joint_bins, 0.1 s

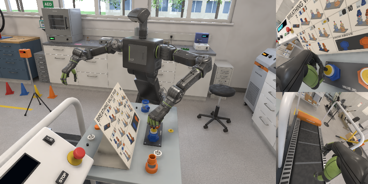R joints 21 68 -14 120 -128 78 -137, 455 -362 180, 1 3 -100, 99 -15 1, 64, tips 15 7 124, 24 86 126, 6 86 125, -10 41 66, -22 39 59. L joints 93 67 -113 88 106 -34 -23, 523 362 95, -1 1 -100, -83 56 1, 0, tips 15 -42 106, 20 -50 107, 7 -44 63, -10 -42 57, -22 -42 51. Torso joints 460. Base. Camera 1289 674 692, -79 -44 -43, -49 87 3

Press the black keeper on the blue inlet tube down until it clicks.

129 128 128 128 128 129 128 169 128 128 128 128 128 128 128 128 128 128 128 128 128 128 128 128 128 128 128 128 128 128 1 127 130 130 127 126 130 128 128 130 128 128 129 129 129 129 127 128 128 128
